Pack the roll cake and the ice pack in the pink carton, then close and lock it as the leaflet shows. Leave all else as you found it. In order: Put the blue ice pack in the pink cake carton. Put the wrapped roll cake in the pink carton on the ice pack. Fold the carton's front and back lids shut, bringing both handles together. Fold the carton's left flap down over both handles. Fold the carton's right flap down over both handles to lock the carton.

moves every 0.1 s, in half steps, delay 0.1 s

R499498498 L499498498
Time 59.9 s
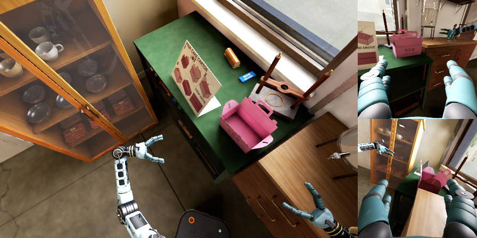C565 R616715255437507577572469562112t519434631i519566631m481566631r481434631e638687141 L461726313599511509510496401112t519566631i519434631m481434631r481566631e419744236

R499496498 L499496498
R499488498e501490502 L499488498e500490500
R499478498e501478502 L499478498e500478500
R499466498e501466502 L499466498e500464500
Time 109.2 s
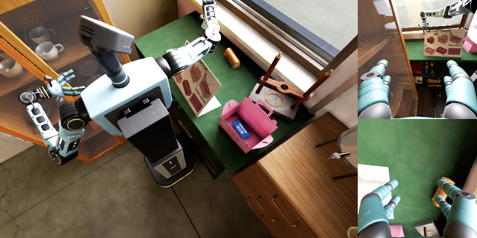C565 R538718511506600493584499555075t519454631i519546631m481545631r481455631e531663438 L354675392571532563563511423112t519566631i519434631m481434631r481566631e346699301

R519510492504502499500
R538524489509502499500
R555534485511504498500
R573544480515504497500
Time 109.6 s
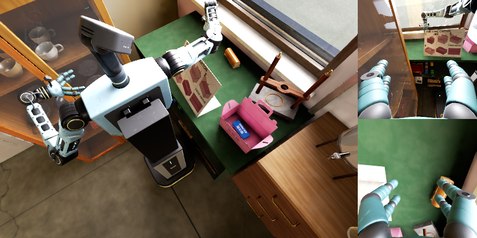C565 R542721510507600496584496554075t519454631i519546631m481545631r481455631e533662436 L354675392571532563563511423112t519566631i519434631m481434631r481566631e346699301

R585550476517504496500
R590552476518504498500
R590554476518506498500
R591554477519506497500
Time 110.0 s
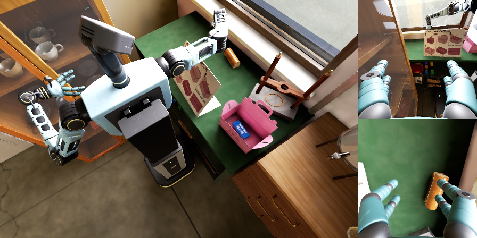C565 R557730506508600505585490551075t519454631i519546631m481545631r481455631e539657431 L354675392571532563563511423112t519566631i519434631m481434631r481566631e346699302

R591554477518506495500
R585550479518504495500
R576546480515504497500
R556534484512504497500
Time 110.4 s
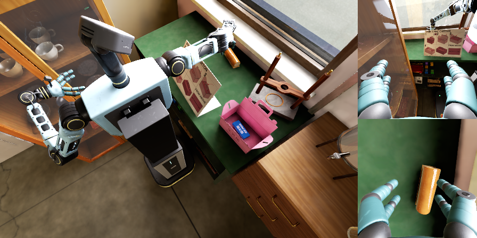C565 R575741503511598517587482546075t519454631i519546631m481545631r481455631e540658428 L354675392571532563563511423112t519566631i519434631m481434631r481566631e346699302

R537524487
R519512492
R507506496502500499500
hold
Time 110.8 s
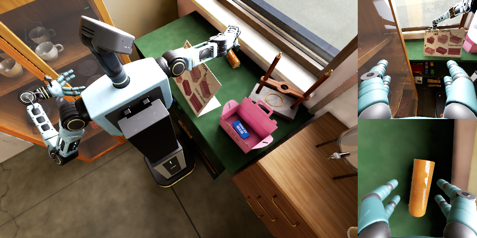C565 R580744502512597520587480545075t519454631i519546631m481545631r481455631e540663428 L354675392571532563563511423112t519566631i519434631m481434631r481566631e346699302

hold
hold
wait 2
R498496497
hold
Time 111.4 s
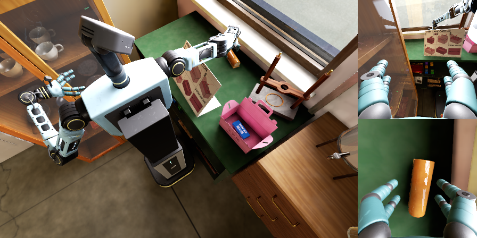C565 R580744502512597520587480545075t519454631i519546631m481545631r481455631e540663428 L354675392571532563563511423112t519566631i519434631m481434631r481566631e346699302

hold
R501496497
hold
hold
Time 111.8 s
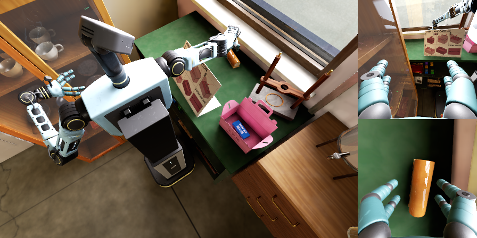C565 R580744502512597520587480545075t519454631i519546631m481545631r481455631e540663428 L354675392571532563563511423112t519566631i519434631m481434631r481566631e346699302

hold
R502502496504500499500t500504500i500496500m500496500r500504500
R506506494509502499500e508478494
R510514491519504499500t500500499i500498500m500499500r500501500e512458497
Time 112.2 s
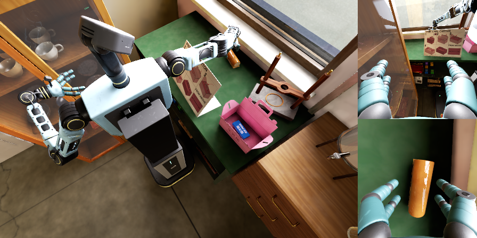C565 R580745502512597522587479544070t519457631i519543631m481543631r481457631e541661427 L354675392571532563563511423112t519566631i519434631m481434631r481566631e346699302

R511522488526504502500t500503500i500493500m500494500r500507500e504448509
R514530485533506502500t500501500i500499500m500500499r500501500e497456514
R524532486534508501500t500505500i500494500m500494500r500506500
R527532487531510499500t500501500i500501500m500501500r500499500
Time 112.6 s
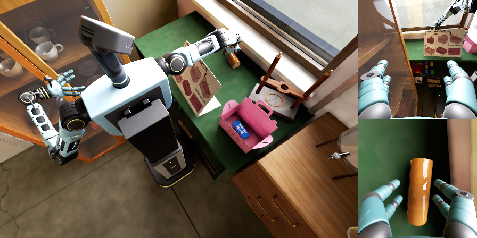C565 R582749501512593536588473538065t519458631i519540631m481541631r481460631e541655428 L354675392571532563563511423112t519566631i519434631m481434631r481566631e346699302

R522530490523508499500r500498500e514534471
R517524493516504499500t500498500
R511518495t500505500i500495500m500495500r500505500
R504514499t500505500i500495500m500495500r500505500
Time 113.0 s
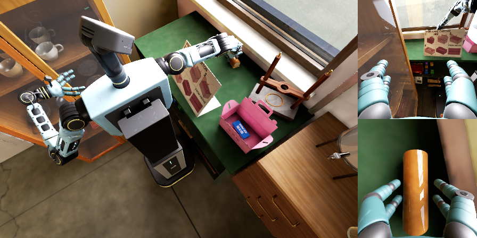C565 R587755500514587548590468531063t519460631i519540631m481540631r481460631e543660424 L354675392571532563563511423112t519566631i519434631m481434631r481566631e346699302

R500510500t500505500i500495500m500495500r500505500
R498506501t500505500i500495500m500495500r500499500
Rt500505500i500495500m500495500
Rt500505500i500495500m500495500r500497500
